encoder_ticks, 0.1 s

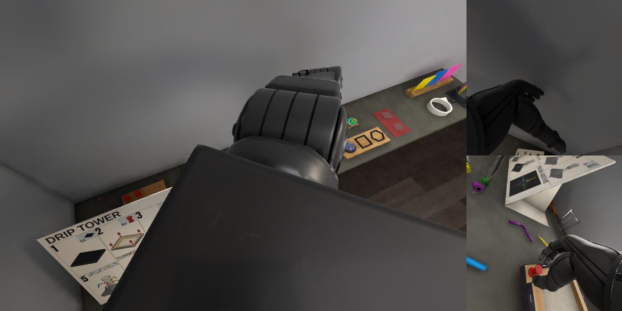R joints -10 65 -102 94 109 68 -39, 45 -353 48, 8 -8 -99, 99 11 7, 27, tips 12 19 104, 20 59 105, 5 60 105, -8 34 55, -18 33 50. L joints 159 12 -124 118 -81 76 7, 469 52 662, 71 -27 -64, -20 -96 19, 81, tips 13 10 103, 18 -89 104, 3 -90 105, -11 -90 102, -24 -88 86. Torso joints 919. Base. Head -69 59. Camera 76 -65 813, 19 -48 -86, -93 -36 0
1938,2786,890,3121,3284,2821,1603,27,12,19,104,20,59,105,5,60,105,-8,34,55,-18,33,50,3854,2188,636,3392,1129,2913,2125,81,13,10,103,18,-89,104,3,-90,105,-11,-90,102,-24,-88,86,919,0,0,2048,1267,2720

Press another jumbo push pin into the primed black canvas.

1937,2832,891,3182,3264,2833,1593,23,13,24,103,20,57,104,5,58,104,-9,34,55,-18,33,50,3854,2188,636,3393,1129,2913,2125,81,13,10,103,18,-89,104,3,-89,105,-11,-90,102,-24,-88,86,919,0,0,2048,1268,2720
